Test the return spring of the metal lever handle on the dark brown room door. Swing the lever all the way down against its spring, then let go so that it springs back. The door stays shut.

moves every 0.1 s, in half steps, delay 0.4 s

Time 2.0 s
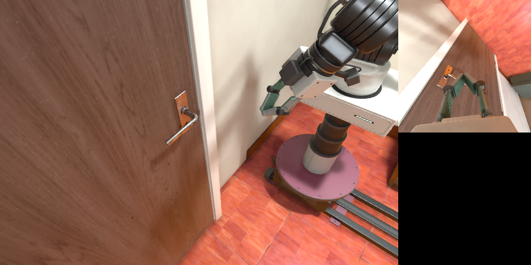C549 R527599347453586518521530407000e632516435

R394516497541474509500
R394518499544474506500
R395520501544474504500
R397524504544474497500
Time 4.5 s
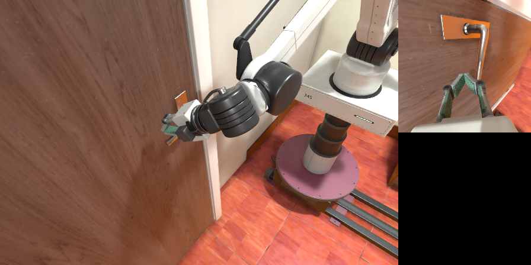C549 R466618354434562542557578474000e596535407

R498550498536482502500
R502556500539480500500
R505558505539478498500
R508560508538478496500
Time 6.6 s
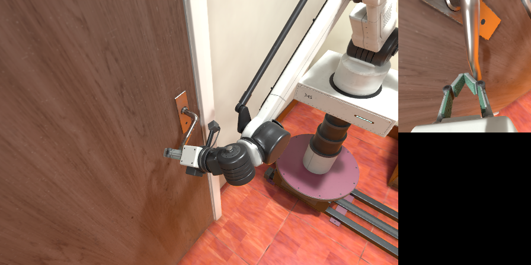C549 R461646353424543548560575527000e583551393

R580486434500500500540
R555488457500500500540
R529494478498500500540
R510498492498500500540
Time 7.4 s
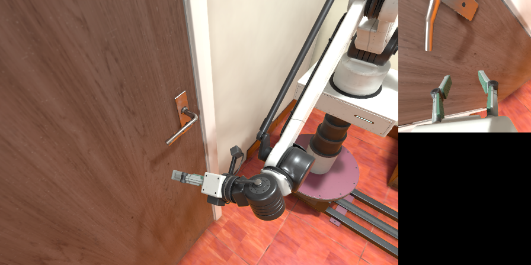C549 R475650335423543548559576527075e588554384

hold
hold
hold
hold
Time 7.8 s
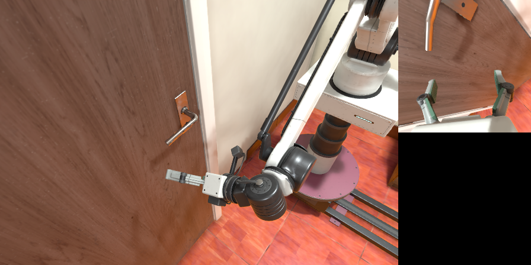C549 R476650335423543547559576527126e589554384

hold
hold
hold
hold
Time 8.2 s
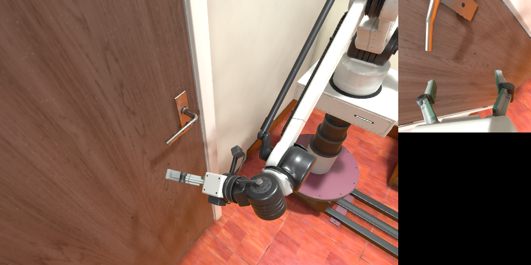C549 R476650335423543547559576527126e589554384

hold
hold
hold
hold
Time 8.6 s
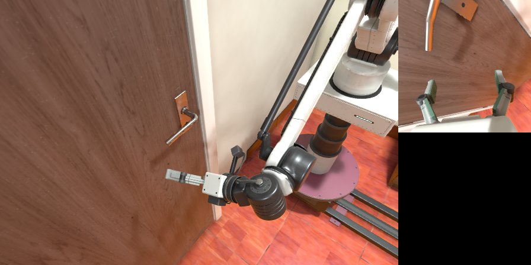C549 R476650335423543547559576527126e589554384

done
